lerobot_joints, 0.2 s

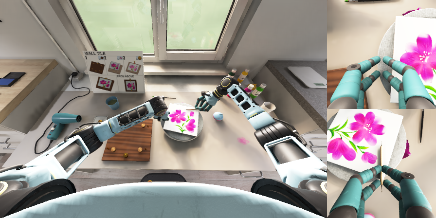R joints 43 35 -39 62 79 -85 4, 540 -233 73, -5 50 -87, 100 9 0, 0, tips 19 -6 131, 19 7 131, -19 10 131, -19 -10 131. L joints 42 16 -67 93 29 -84 144, 481 8 61, 33 -7 -94, -18 -98 0, 4, tips 19 10 131, 19 -10 131, -19 -10 131, -19 10 131. Torso joints 724. Base. Head 0 55. Camera 124 -1 653, 57 0 -82, 0 -100 0
{"right_j1.pos": 43.5, "right_j2.pos": 34.9, "right_j3.pos": -39.4, "right_j4.pos": 61.9, "right_j5.pos": 79.1, "right_j6.pos": -84.9, "right_j7.pos": 4.1, "right_grip.pos": 0, "right_thumb_x.pos": 18.6, "right_thumb_y.pos": -6.0, "right_thumb_z.pos": 130.5, "right_index_x.pos": 18.6, "right_index_y.pos": 6.5, "right_index_z.pos": 130.8, "right_middle_x.pos": -18.6, "right_middle_y.pos": 10.5, "right_middle_z.pos": 131.2, "right_ring_x.pos": -18.6, "right_ring_y.pos": -9.9, "right_ring_z.pos": 131.3, "left_j1.pos": 41.6, "left_j2.pos": 16.4, "left_j3.pos": -66.8, "left_j4.pos": 93.1, "left_j5.pos": 28.5, "left_j6.pos": -84.2, "left_j7.pos": 143.8, "left_grip.pos": 3, "left_thumb_x.pos": 18.6, "left_thumb_y.pos": 10.1, "left_thumb_z.pos": 131.1, "left_index_x.pos": 18.6, "left_index_y.pos": -10.0, "left_index_z.pos": 131.3, "left_middle_x.pos": -18.6, "left_middle_y.pos": -10.2, "left_middle_z.pos": 131.3, "left_ring_x.pos": -18.6, "left_ring_y.pos": 10.0, "left_ring_z.pos": 131.2, "t1.pos": 723.9, "forward.pos": 0.0, "left.pos": 0.0, "turn_left.pos": 0.0, "pan.pos": -0.1, "tilt.pos": 55.0}

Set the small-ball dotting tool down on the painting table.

{"right_j1.pos": 43.6, "right_j2.pos": 34.8, "right_j3.pos": -39.5, "right_j4.pos": 61.6, "right_j5.pos": 79.1, "right_j6.pos": -85.0, "right_j7.pos": 3.9, "right_grip.pos": 0, "right_thumb_x.pos": 18.6, "right_thumb_y.pos": -5.1, "right_thumb_z.pos": 129.4, "right_index_x.pos": 18.6, "right_index_y.pos": 3.5, "right_index_z.pos": 128.9, "right_middle_x.pos": -18.6, "right_middle_y.pos": 6.0, "right_middle_z.pos": 128.9, "right_ring_x.pos": -18.6, "right_ring_y.pos": -5.4, "right_ring_z.pos": 128.9, "left_j1.pos": 41.4, "left_j2.pos": 16.3, "left_j3.pos": -67.2, "left_j4.pos": 92.6, "left_j5.pos": 28.1, "left_j6.pos": -83.7, "left_j7.pos": 143.9, "left_grip.pos": 3, "left_thumb_x.pos": 18.6, "left_thumb_y.pos": 9.8, "left_thumb_z.pos": 130.3, "left_index_x.pos": 18.6, "left_index_y.pos": -9.9, "left_index_z.pos": 131.4, "left_middle_x.pos": -18.6, "left_middle_y.pos": -10.1, "left_middle_z.pos": 131.4, "left_ring_x.pos": -18.6, "left_ring_y.pos": 19.8, "left_ring_z.pos": 134.5, "t1.pos": 723.5, "forward.pos": -0.2, "left.pos": 0.1, "turn_left.pos": 0.0, "pan.pos": 0.1, "tilt.pos": 54.9}
